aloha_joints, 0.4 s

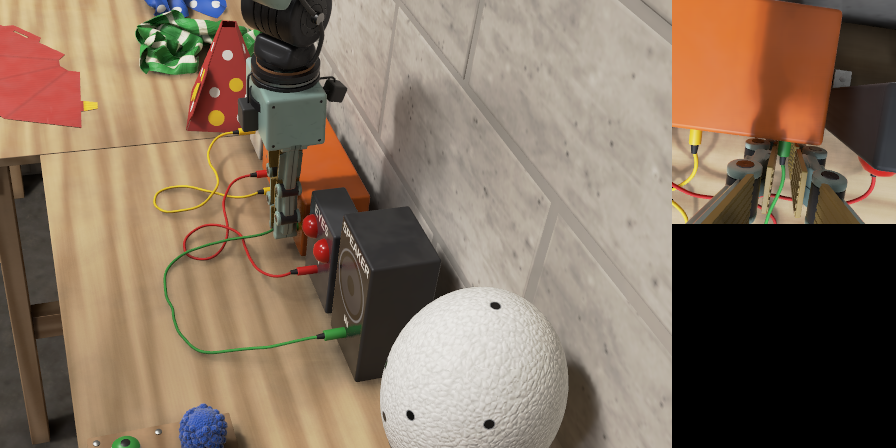R joints -32 58 85 -3 36 35, 798 479 56, 4 -1 -100, -1 -100 0, 12. Torso joints 162. Camera 464 -554 912, 29 73 -62, 95 -31 9
[-0.567, 1.007, 1.480, -0.044, 0.624, 0.612, 0.07, 0.162]

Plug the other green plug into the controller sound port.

[-0.564, 1.008, 1.473, -0.030, 0.633, 0.596, 0.00, 0.162]
